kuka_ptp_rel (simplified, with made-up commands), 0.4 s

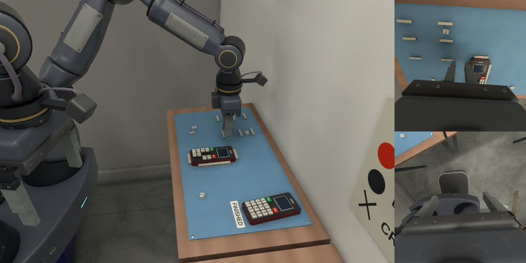R joints -15 -2 21 114 -16 80 41, 285 -120 218, 0 0 -100, 0 -100 0, 110. L joints 9 33 1 86 -25 60 19, 511 313 53, -1 2 -100, 25 -97 -2, 21. Torso joints 524. Base. Camera 559 -406 533, -15 81 -56, 99 17 -3

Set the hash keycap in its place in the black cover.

R: PTP_REL {A1 -0.04, A2 -0.14, A3 0.04, A4 0.12, A5 0.04, A6 0.00, A7 0.05}
L: PTP_REL {A1 5.72, A2 8.60, A3 0.80, A4 -15.48, A5 2.03, A6 4.10, A7 -10.50}
